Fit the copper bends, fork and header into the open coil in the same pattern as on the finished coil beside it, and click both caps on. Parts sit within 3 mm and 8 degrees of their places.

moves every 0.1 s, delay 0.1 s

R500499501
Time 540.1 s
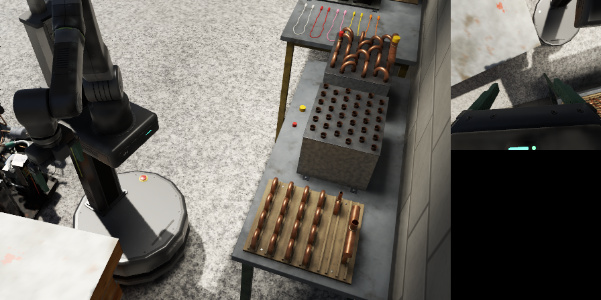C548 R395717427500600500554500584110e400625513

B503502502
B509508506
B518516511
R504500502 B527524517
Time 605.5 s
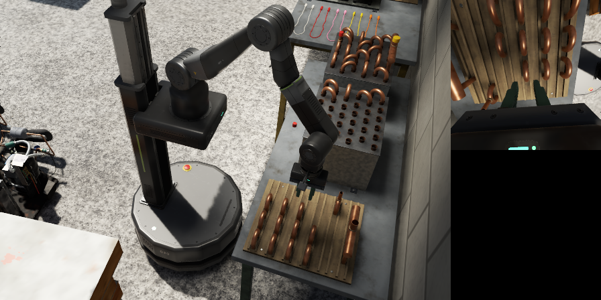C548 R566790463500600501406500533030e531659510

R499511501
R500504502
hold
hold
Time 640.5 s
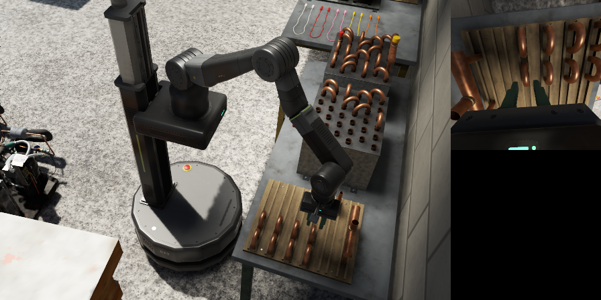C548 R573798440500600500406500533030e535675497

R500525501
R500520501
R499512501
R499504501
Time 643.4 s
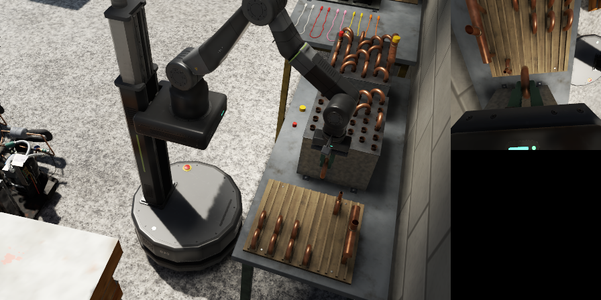C548 R582760480500600500406500533014e525644530

R511477549
R511479549
R511482550
R512484551
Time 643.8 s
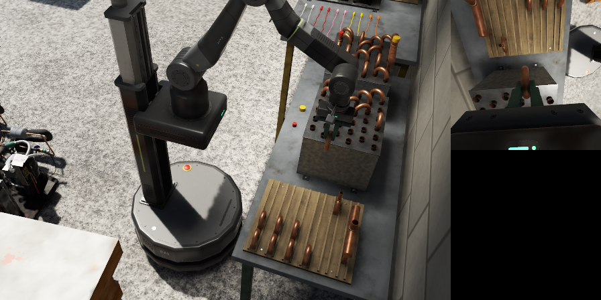C548 R587750501500600500406500533014e521638542

R512486552
R512489552
R512493552
R511501550
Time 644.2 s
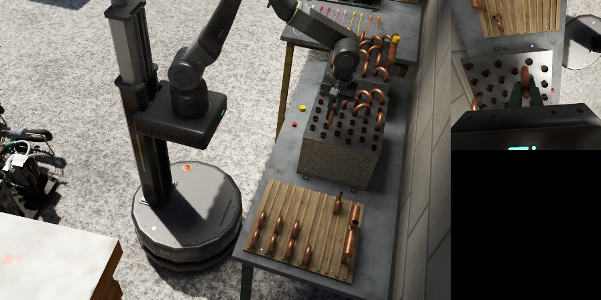C548 R592746522500600500406500533014e520636550

R510509545
R506516531
R502519516500500500500
R500515505
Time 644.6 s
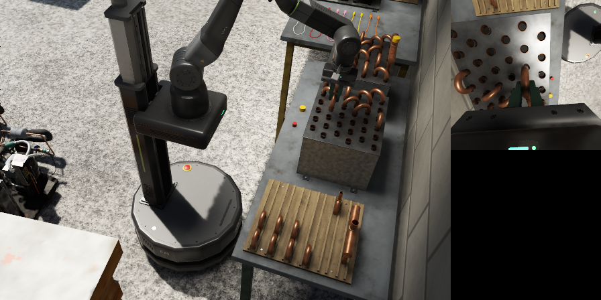C548 R596750541500600500406500533014e523638559

R499510501
R499504499
R499501499
hold
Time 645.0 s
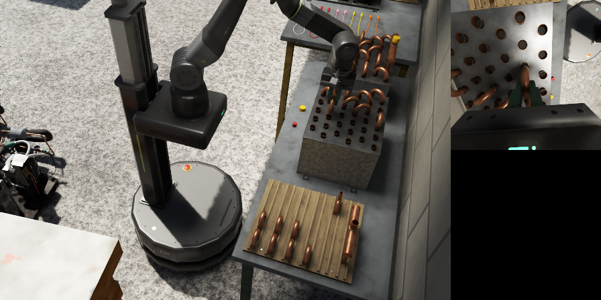C548 R597754542500600500406500533014e525639559

R499499500
hold
hold
R498499499
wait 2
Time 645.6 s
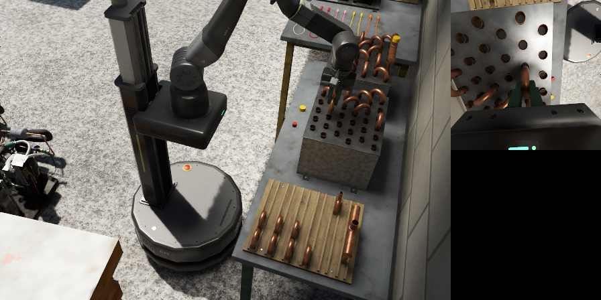C548 R596754542500600500406500533014e525639559

R499499499
hold
hold
R499504500
R499508500
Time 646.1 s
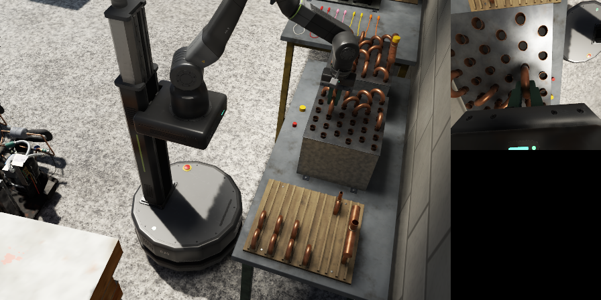C548 R596755541500600500406500533014e525639559

R499510500
R499510500
R499509500
R499508500
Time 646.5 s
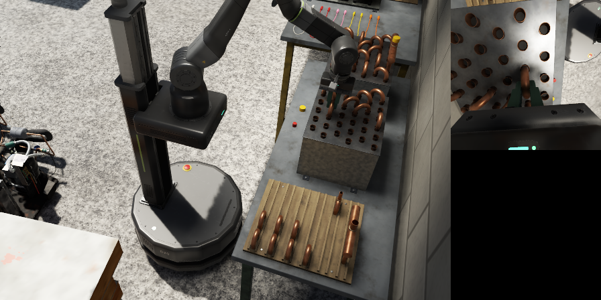C548 R596760542500600500406500533014e528641559

hold
R499501499
hold
hold
R499501500500500500516
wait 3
